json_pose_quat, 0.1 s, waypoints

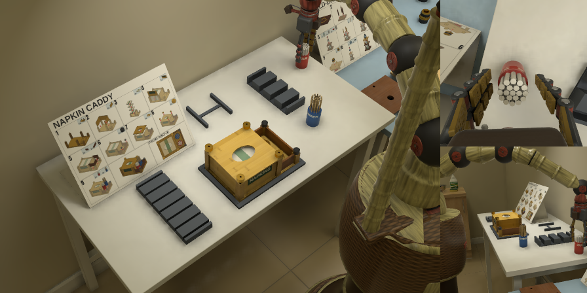R 826 -84 69, 0 0 -100, -62 78 0, 74. Base. Camera -621 863 1447, 61 -25 -75, -38 -92 0
{"arm": {"position": [0.826, -0.084, 0.069], "rotation": [0.002, 0.329, -0.944, 0.000], "gripper": 0.074}, "base": [0.000, 0.000, 0.000]}

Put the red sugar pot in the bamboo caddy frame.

{"arm": {"position": [0.825, -0.084, 0.061], "rotation": [-0.001, 0.329, -0.944, 0.001]}}
